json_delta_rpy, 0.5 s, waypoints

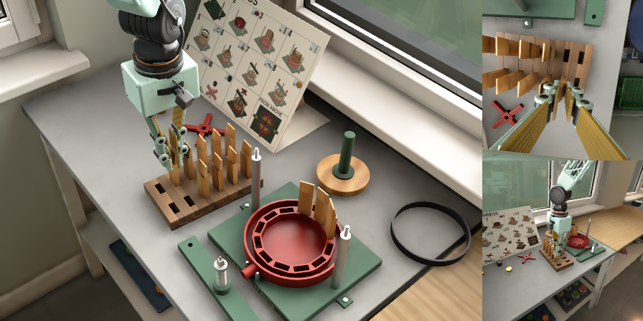R 713 321 101, 0 0 -100, -99 11 0, 10. Base. Camera 319 -409 906, 44 55 -71, 78 -63 -1

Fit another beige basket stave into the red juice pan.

{"arm": {"position": {"x": -2.0, "y": -8.3, "z": 34.9}, "rotation": {"roll": -0.2, "pitch": 0.1, "yaw": 2.5}, "grip": 0.00}, "base": {"forward": 0.0, "left": -0.2, "turn_left": 0.0}}
